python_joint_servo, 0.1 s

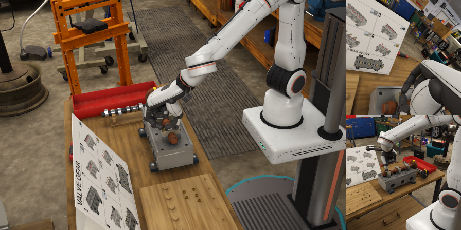R joints -20 -2 121 -56 53 64, 560 85 152, -2 -1 -100, 85 -53 -1, 0, tips 24 54 155, 26 79 157, 10 64 90, -14 60 80, -31 59 73. Torso joints 472. Base. Camera 758 1172 958, -17 -81 -56, -97 24 -5
arm.servo_j([-0.352, -0.038, 2.109, -0.973, 0.933, 1.109])
arm.gripper.move(0.000)
arm.move_thumb(0.024, 0.054, 0.155)
arm.move_index(0.026, 0.079, 0.157)
arm.move_middle(0.010, 0.064, 0.090)
arm.move_ring(-0.014, 0.060, 0.080)
arm.move_little(-0.031, 0.059, 0.073)
torso.move(0.472)
base.move(0.000, 0.000, 0.000)

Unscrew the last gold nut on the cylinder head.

arm.servo_j([-0.267, -0.100, 2.177, -0.777, 0.675, 0.795])
arm.move_thumb(0.027, 0.065, 0.150)
arm.move_index(0.028, 0.068, 0.152)
arm.move_middle(0.009, 0.064, 0.090)
arm.move_little(-0.031, 0.060, 0.072)
